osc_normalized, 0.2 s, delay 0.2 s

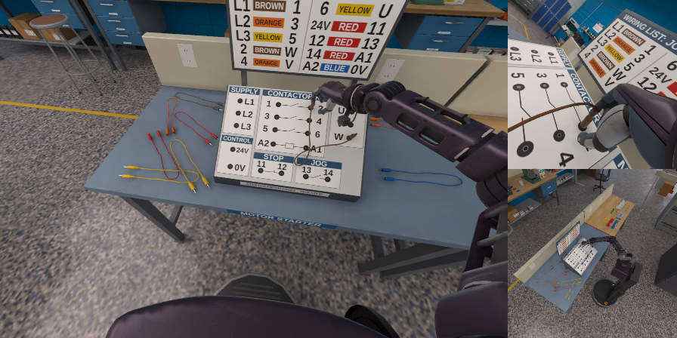R 646 -135 216, 39 20 -90, 67 60 43, 16, tips 12 20 104, 13 61 105, 6 36 63, -9 34 55, -18 33 50. Base. Head 6 55. Camera 123 6 585, 57 7 -82, 11 -99 0

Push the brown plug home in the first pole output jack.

[0.013, 0.004, -0.035, 0.000, 0.000, 0.000, 0.63, 0.000, 0.000, 0.000, 0.000, 0.000, 0.000, 0.000, 0.000, 0.000, 0.000, 0.000, 0.000, 0.000, 0.000, 0.000, 0.000, 0.000, 0.000, 0.000, 0.000]
